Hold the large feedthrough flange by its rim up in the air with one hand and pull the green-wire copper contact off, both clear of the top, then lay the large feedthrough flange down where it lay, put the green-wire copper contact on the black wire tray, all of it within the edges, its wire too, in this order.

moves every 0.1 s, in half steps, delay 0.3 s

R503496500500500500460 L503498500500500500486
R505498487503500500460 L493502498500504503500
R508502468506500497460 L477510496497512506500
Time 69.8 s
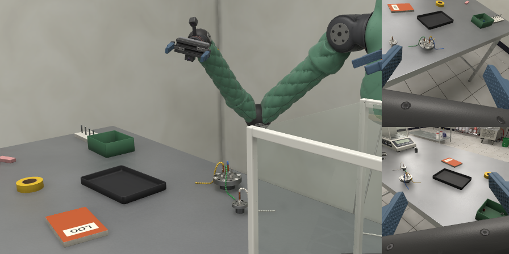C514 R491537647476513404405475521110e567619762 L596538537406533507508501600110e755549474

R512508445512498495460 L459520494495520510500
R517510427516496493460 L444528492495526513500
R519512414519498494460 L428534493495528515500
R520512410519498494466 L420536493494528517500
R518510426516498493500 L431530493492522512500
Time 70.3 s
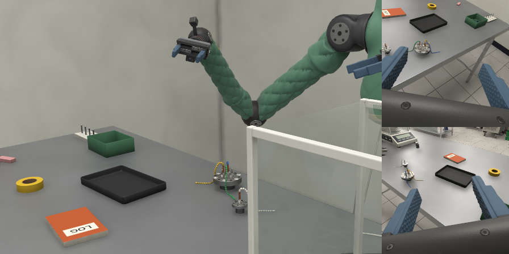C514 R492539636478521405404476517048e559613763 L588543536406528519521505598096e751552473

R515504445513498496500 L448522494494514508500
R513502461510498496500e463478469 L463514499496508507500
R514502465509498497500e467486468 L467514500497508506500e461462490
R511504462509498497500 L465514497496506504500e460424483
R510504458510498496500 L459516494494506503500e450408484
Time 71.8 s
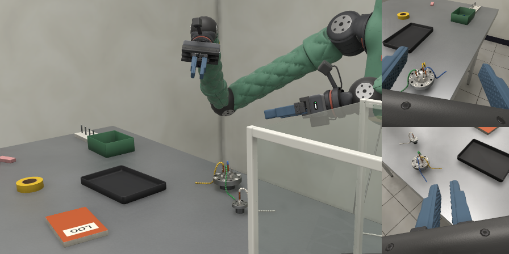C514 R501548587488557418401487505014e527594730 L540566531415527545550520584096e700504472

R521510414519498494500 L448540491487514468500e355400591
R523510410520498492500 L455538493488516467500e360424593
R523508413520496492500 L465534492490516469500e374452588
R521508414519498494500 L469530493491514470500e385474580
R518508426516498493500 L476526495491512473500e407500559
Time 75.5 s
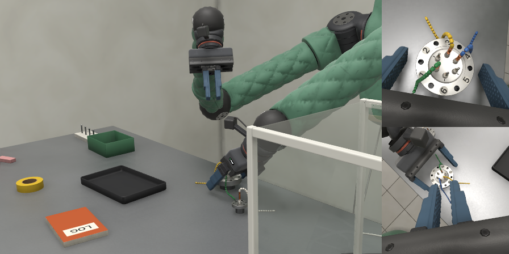C514 R510555543501581441400500498014e518583677 L515604529455571555577500564080e645492497

L503496500501500501490
hold
L503496500500500500500
hold
hold
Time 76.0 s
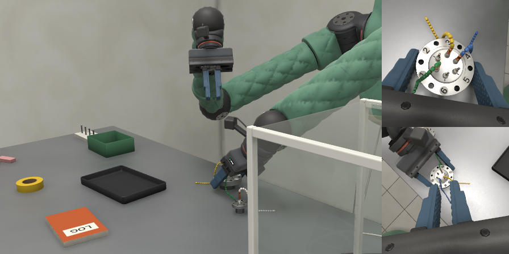C514 R510555543501581441400500498014e518584677 L515604529455570555577500564070e646492497

hold
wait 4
L503480500e493518498
L503462500e505518490
L500440497500498500500e513510488
L497426491501494501500e516506488
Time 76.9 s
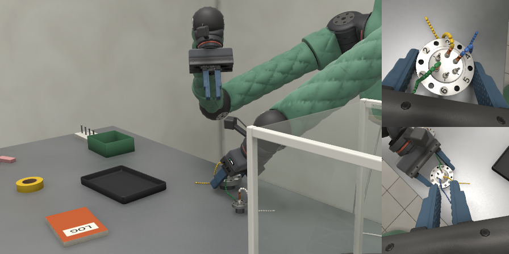C514 R509555543501581441400500498014e518583677 L515603529455571555577500564070e646492497

L489416483501486501500e514496492
R503496497 L484420477500480500500e507484502
R502502479 L481432474500478500500e495480510
R503508459 L482446475501480501500e494490508
R503510451501500499500 L487460477501482501500e494504503
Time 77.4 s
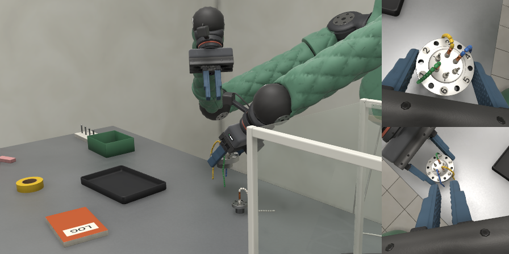C514 R510555543501581441400500498014e518583677 L512585526450571550571500571070e653486494

R504508458 L491470481499486501500e491506503
R505504476 L496480490
hold
hold
L504494502
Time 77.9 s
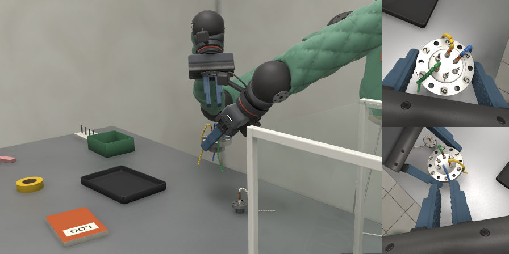C514 R510558533502581442400501498014e520583669 L508576521444571543560500580070e654480496

hold
hold
hold
R503496500
hold
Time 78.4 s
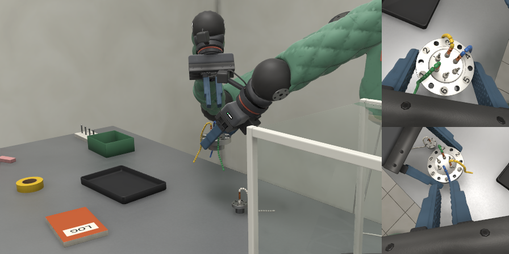C514 R510557533502581442400501498014e520583669 L508576521444571543560500580070e654480496

hold
hold
R504500477
R504504455499500501500
R505508438498502504500
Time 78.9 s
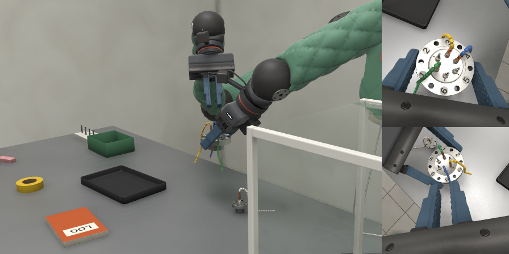C514 R510557533502581442400501498014e520583669 L508576521444571543561500580070e654480496

R502508438 L504494499501498501500
R505512446
R504514461499500501500 L504494499500500500500
R504518475
R502520485 L503494503
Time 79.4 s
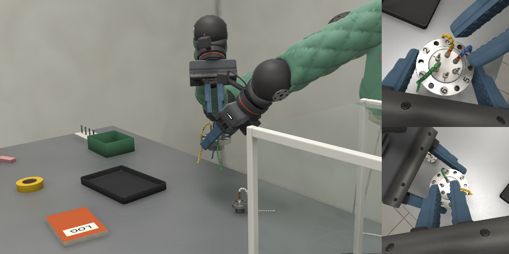C514 R509560519500581441400499499014e522582658 L508576521443570543560500580070e655480496

R500522492
R503518494
R503510497
hold
hold
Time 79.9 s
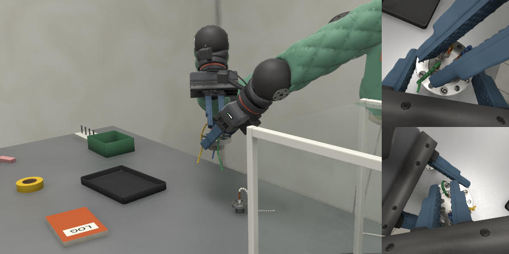C514 R510567514500581441400499499014e523584656 L508576521443571543560500580070e655480496

L503494500
hold
hold
R503496503
hold
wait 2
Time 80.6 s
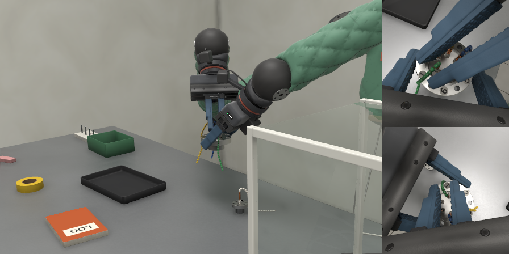C514 R510567514500581441400499499014e523584656 L508576521443571543560500580070e654480496

R501496501500500500486
hold
hold
hold
hold
hold
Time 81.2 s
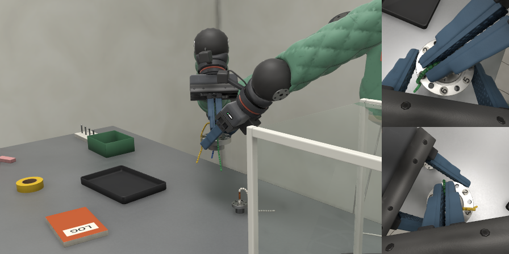C514 R509567515500581441400499499003e523584656 L508576521443571543560500580070e654480496

R504492502
R504486502
R504482502 L503496500
R503482500e506500483
R504476502
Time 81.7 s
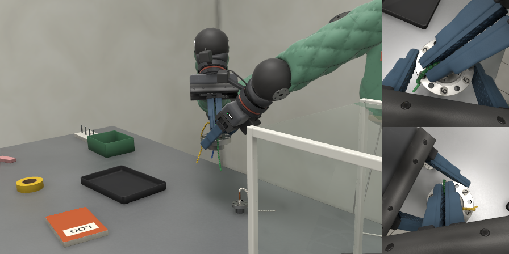C514 R510566515500581441400499499003e523584656 L508576521443570543560500580070e655480496

R503472503
R503464509
R502460517
R503448533
R504440545
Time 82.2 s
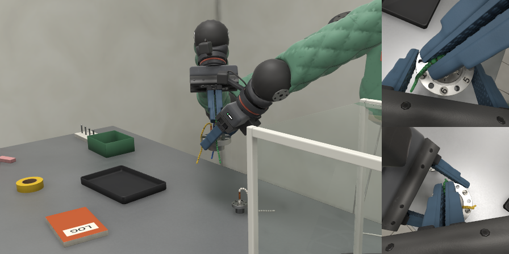C514 R510561515500581441400499499003e523581655 L508576521443571543560500580070e654480496

R503440550
R503442547
R503450538e494488505
R502464528
R505480514
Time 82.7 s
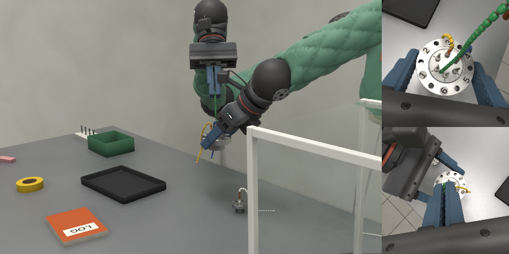C514 R510546526500580441400499499003e519576660 L508576521443571543560500580070e655480496

hold
hold
hold
R503496500
hold
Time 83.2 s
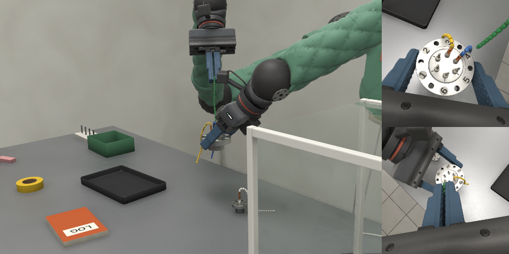C514 R510542530500581441400499499003e518574662 L508576521443571543560500580070e654480496

hold
hold
hold
hold
hold
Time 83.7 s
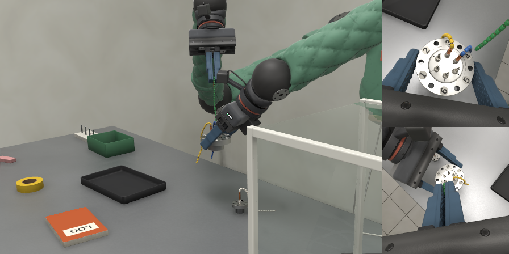C514 R510542530500581441400499499003e518574662 L508576521443571543560500580070e654480496

hold
hold
hold
hold
hold
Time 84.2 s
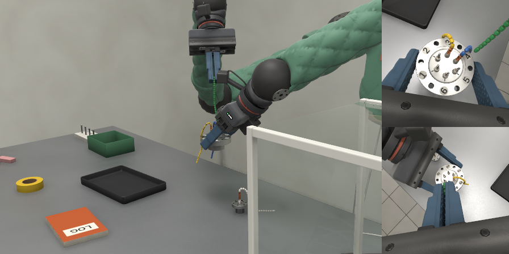C514 R510542530500581441400499499003e518574662 L508576521443571543560500580070e654480496

hold
hold
hold
hold
hold
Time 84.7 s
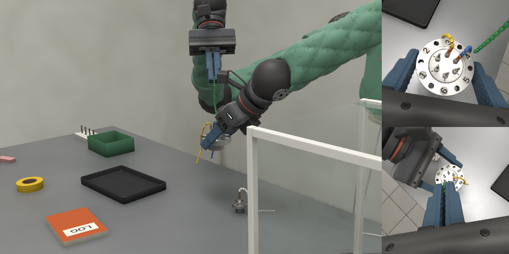C514 R510542530500581441400499499003e518574662 L508576521443571543560500580070e654480496

hold
hold
hold
R484508501499504501500 L510508510500506500500
R463520502499508501500 L516522523500514500500
